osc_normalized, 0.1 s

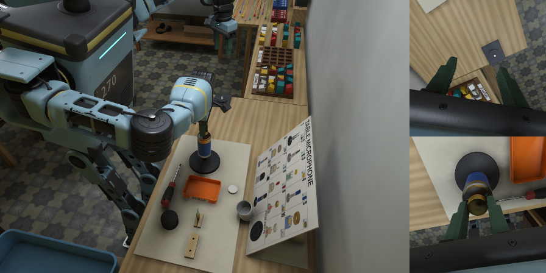R 392 11 195, 0 -1 -100, 3 -100 1, 29. L 399 305 365, 1 0 -100, -77 63 -1, 62. Base. Camera 582 -687 889, -18 68 -71, 97 24 -2

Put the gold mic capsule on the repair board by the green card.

[0.003, 0.001, 0.027, 0.000, 0.000, 0.000, 0.62, 0.000, 0.000, 0.000, 0.000, 0.000, 0.000, -0.13, 0.000, 0.000, 0.000]
